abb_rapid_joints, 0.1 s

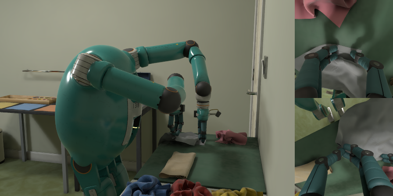R joints 77 18 -69 108 73 -99 32, 298 56 887, 0 -1 -100, 35 94 -2, 0, tips 0 -5 146, 12 7 147, -12 3 146. L joints 101 50 -112 107 -88 53 -6, 414 150 842, 1 0 -100, 17 -98 0, 31, tips 0 25 145, 12 -24 147, -12 -24 147. Torso joints 487. Base. Camera 572 -1354 1299, -27 95 -17, 96 27 -1
T_ROB_R: MoveAbsJ [76.6,18.2,-69.1,108.1,72.7,-98.9,31.5], vmax, fine, tool0;
T_ROB_R: g_MoveTo 0.0;
T_ROB_R: Set_thumb [0.0,-4.8,145.8];
T_ROB_R: Set_index [11.5,6.5,147.0];
T_ROB_R: Set_middle [-11.5,3.4,145.6];
T_ROB_L: MoveAbsJ [100.8,50.4,-112.4,107.2,-88.3,53.3,-6.2], vmax, fine, tool0;
T_ROB_L: g_MoveTo 31.1;
T_ROB_L: Set_thumb [0.0,24.6,145.2];
T_ROB_L: Set_index [11.5,-23.6,146.5];
T_ROB_L: Set_middle [-11.5,-23.7,146.6];
Set_torso [486.6];
Set_base [0.0,0.0,0.0];

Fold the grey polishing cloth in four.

T_ROB_R: g_MoveTo 0.3;
T_ROB_R: Set_thumb [0.0,9.4,138.7];
T_ROB_R: Set_index [11.5,-5.3,141.5];
T_ROB_R: Set_middle [-11.5,-4.8,141.4];
T_ROB_L: MoveAbsJ [100.6,50.3,-112.5,107.1,-88.5,53.1,-6.3], vmax, fine, tool0;
T_ROB_L: g_MoveTo 31.0;
T_ROB_L: Set_thumb [0.0,24.7,145.1];
T_ROB_L: Set_index [11.5,-23.7,146.5];
T_ROB_L: Set_middle [-11.5,-23.9,146.6];
Set_base [-0.1,-0.1,0.0];
